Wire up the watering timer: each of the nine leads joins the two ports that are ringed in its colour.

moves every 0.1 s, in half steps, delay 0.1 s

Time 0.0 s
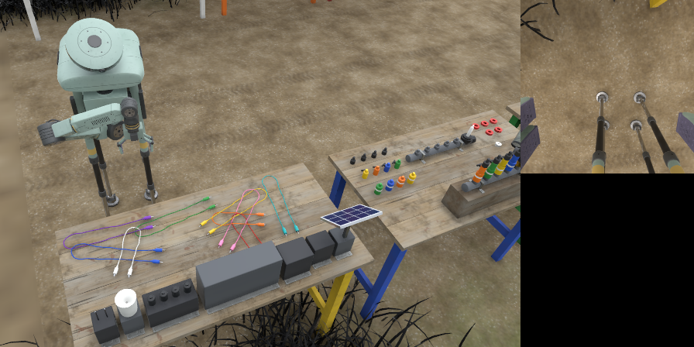C545 R378849625500600500404500473120e294818612

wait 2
R503498499498500499500
R509492500497498496500
R513486500496496494500e511504492
R518482500496496491500e513508488
R522478500495496488500e514506489
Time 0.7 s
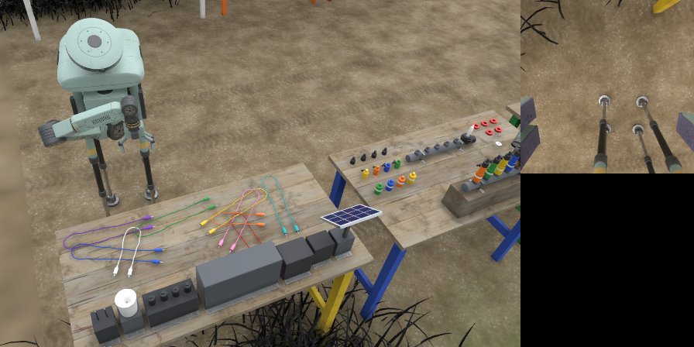C545 R380847625503600498404503471120e295818611

R529470501491494487500e521506486
R533464501490492484500e524508483
R537460503490492479500e526510484
R538452504491492478500e530510481
R541444507490492475500e535512480
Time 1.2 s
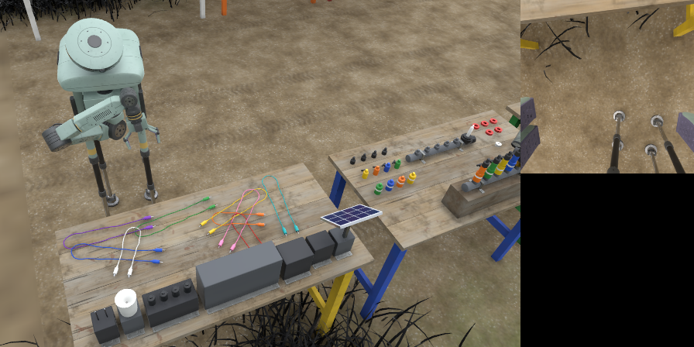C545 R389837625519598490408514465120e300820607

R542436510492490471500e539512480
R543430513492490467500e542516479
R542422514493490465500e547516477
R537416516496490464500e551518479
R534408517499490462500e556520479
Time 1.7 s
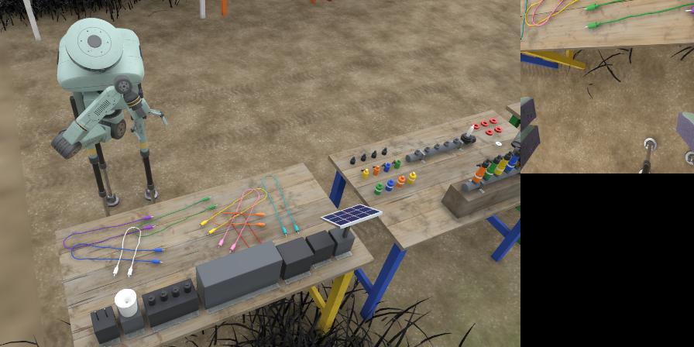C545 R400818628547587486419537455120e311823601

R528404516501492458500e562522480
R522400513505492455500e565524481
R517396511510490454500e569528483
R509394504514490454500e573526488
R502392496519492454500e581528491
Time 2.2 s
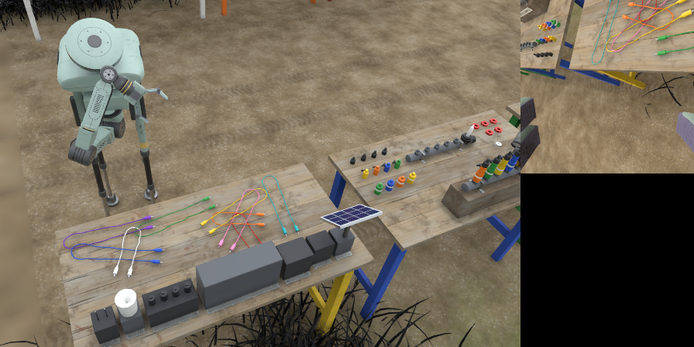C545 R406791632578562495444567451120e328829596

R496394485525492454500e585530496
R492404471531492455500e587530501
R492414458537492458500e589536505
R493424443542492461500e593536511
R499438426547490463500e598540518
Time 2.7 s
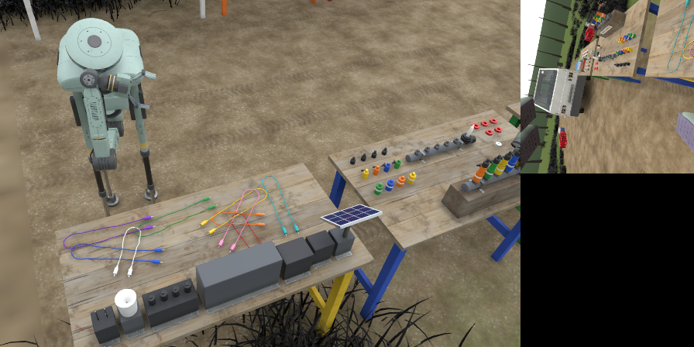C545 R404764624596524514480594472120e351836595

R509460415551490470500e597540526
R524480403556490477500e594542532
R541502395561488481500e597540542
R559520400561486486500e597542551
R574522421558482482500e596540559
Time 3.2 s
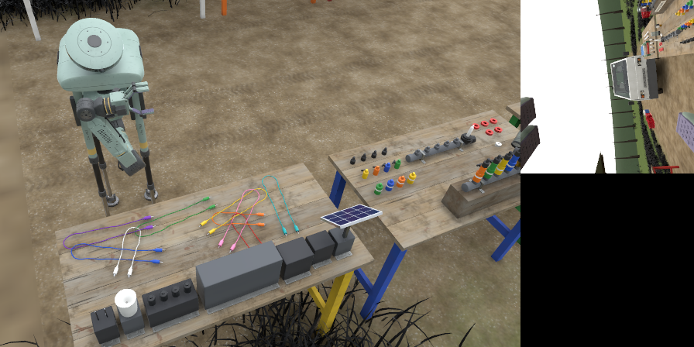C545 R409758599595489528504597522120e377846602

R572496455548480471500e593534569
R549454496538480452500e590520579
R517416520532482436500e584510587
R485404521532484427500e578504595
R465414507538486425500e573504604
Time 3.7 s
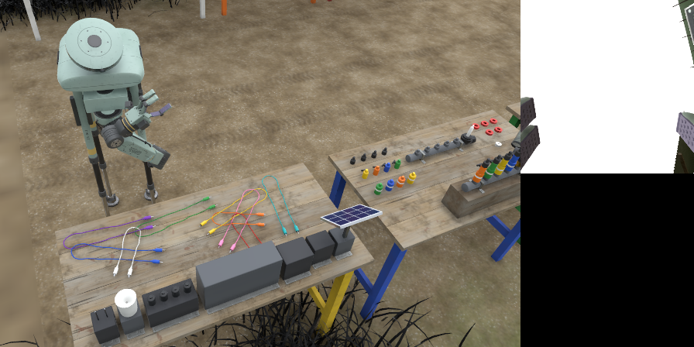C545 R421748594574442534531574559120e402853621

R455436486545488429500e567504612
R453460469553490430500e560506617
R453486452557500437500e549502621
R451508437559520445500e540494625
R448526434562540457500e528488617
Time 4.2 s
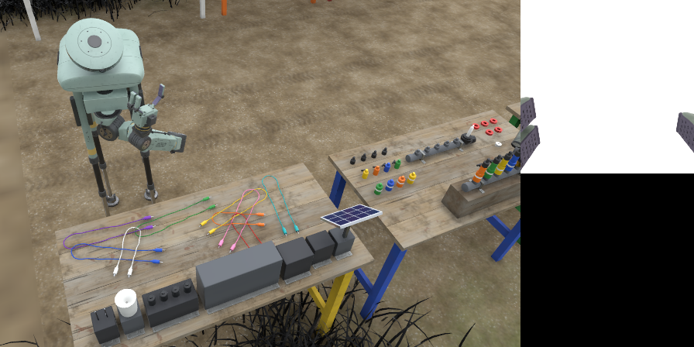C545 R410737586521402500558512581120e419854649

R448546434567554469500e519482615
R448572434573560483500e510480617
R452596440580560498500e501472614
R455622448583556508500e493472615
R463646461588550517500e486476612
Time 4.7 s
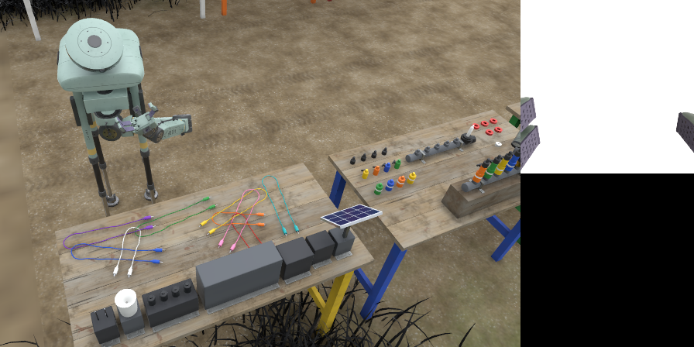C545 R397756569487422439587461531120e424849679

R468654475585538518500e482478598
R468650488579524508500
R464630495567508487500
R464602500552498455500
R470576498538494425500
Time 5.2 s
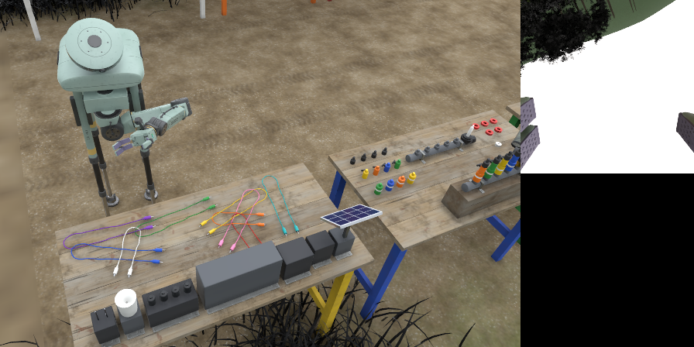C545 R388794565472478406590459483120e420843703

R479554496527494406500
R493536496521494396500e500474478
R507526499517496394500e501476471
R519518503516496401500e500476473
R529512508516496405500e498476477
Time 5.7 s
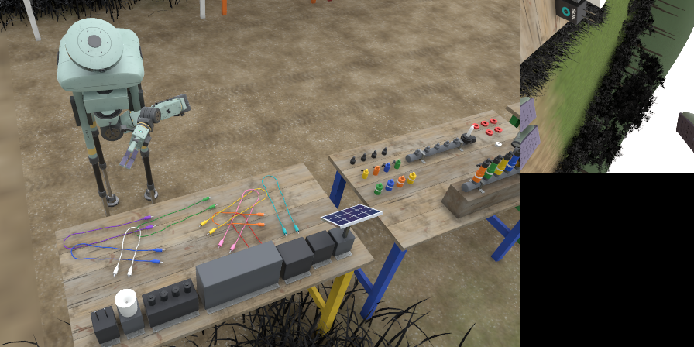C545 R386805565477518404534409475120e418836701

R536504514518496415500e497476479
R541496516520494420500e496476480
R544490520521494423500e496476482
R544484524519494431500e496480482
R545480527521494437500e496480482
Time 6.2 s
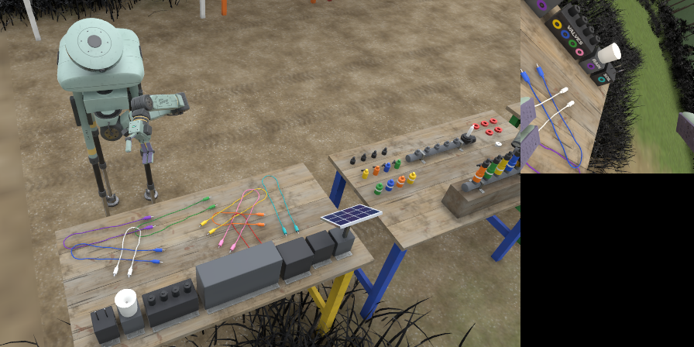C545 R397805569509542409455421459120e418830695

R544476529521492441500e496480482
R538474531520492447500e495482484
R534474530520492456500e496484487
R531474531520490461500e496484487
R529474532519490462500e496486487
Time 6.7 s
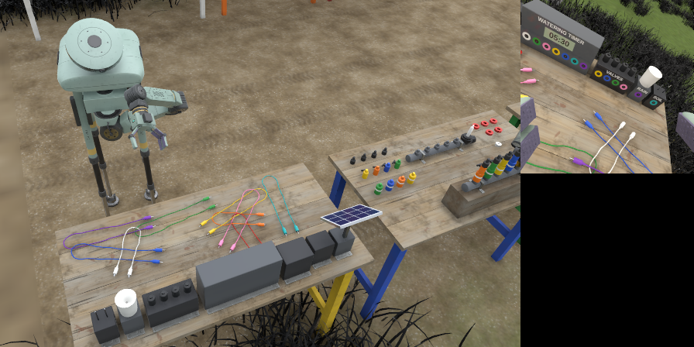C545 R408798577537546419427460444120e417826691

R525476530518492469500e496488489
R521478529515492474500e496488491
R518480527513492478500e497490492
R515484523513494482500e497492492
R512486520512496486500e496492494
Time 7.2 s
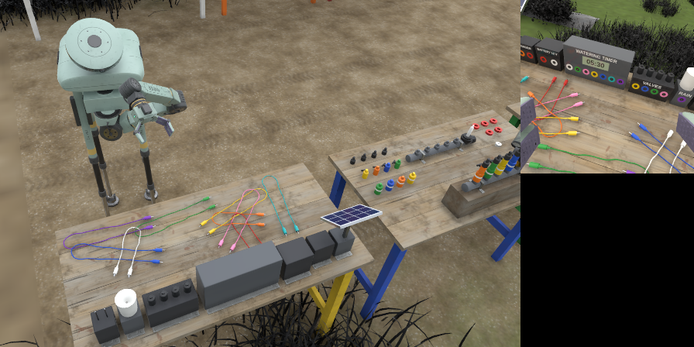C545 R414792585554545429425489435120e416823688

R510488516508496488500e497494496
R507490513504496491500e497496496
R503494508504498493500e499498497
hold
hold
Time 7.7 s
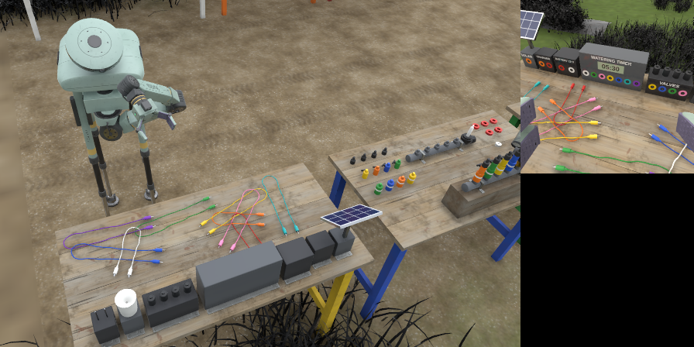C545 R416789588560544433426500433120e415822687

hold
R487518494504496504460
R470536485509492509460
R451556473514490512460
R439570465519488516460e491480437
